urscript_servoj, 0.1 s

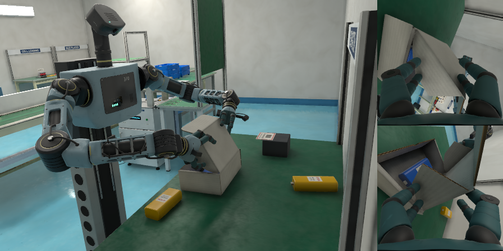R joints 51 46 -58 91 119 -53 -50, 521 -52 163, 9 90 -43, 31 39 87, 72, tips 19 -44 131, 19 44 131, -19 43 131, -19 -43 131. L joints 30 59 -34 99 -61 57 -51, 506 165 162, 22 -87 -44, 36 -34 87, 70, tips 19 43 131, 19 -43 131, -19 -45 131, -19 44 131. Torso joints 691. Base. Camera 975 -894 543, -50 82 -29, 86 50 -7
servoj([0.8961, 0.8011, -1.0210, 1.5964, 2.0834, -0.9182, -0.8699]) # right
rq_move(91) # right
set_thumb([0.019, -0.044, 0.131]) # right
set_index([0.019, 0.044, 0.131]) # right
set_middle([-0.019, 0.043, 0.131]) # right
set_ring([-0.019, -0.043, 0.131]) # right
servoj([0.5197, 1.0235, -0.6020, 1.7240, -1.0600, 0.9981, -0.8988]) # left
rq_move(95) # left
set_thumb([0.019, 0.043, 0.131]) # left
set_index([0.019, -0.043, 0.131]) # left
set_middle([-0.019, -0.045, 0.131]) # left
set_ring([-0.019, 0.044, 0.131]) # left
set_torso([0.691])
set_base([0.000, 0.000, 0.0000])

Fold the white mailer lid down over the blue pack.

servoj([0.8626, 0.8587, -1.0379, 1.6882, 2.0237, -0.9111, -0.9754]) # right
rq_move(96) # right
set_thumb([0.018, -0.042, 0.131]) # right
set_index([0.019, 0.043, 0.131]) # right
set_middle([-0.019, 0.044, 0.131]) # right
set_ring([-0.019, -0.044, 0.131]) # right
servoj([0.4427, 1.0824, -0.5891, 1.8042, -1.0865, 0.9801, -1.0364]) # left
set_middle([-0.019, -0.042, 0.131]) # left
set_ring([-0.019, 0.042, 0.131]) # left
set_base([0.000, 0.000, 0.0002])
